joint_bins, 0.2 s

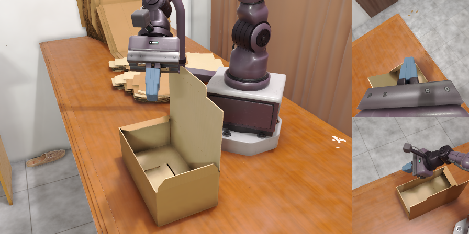R joints 36 6 5 126 69 34 73, 382 -119 1055, 69 21 -69, 33 -94 5, 0. Camera 881 120 1332, -80 -31 -52, -35 94 -2

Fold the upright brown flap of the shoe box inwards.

120 148 135 127 134 119 112 0
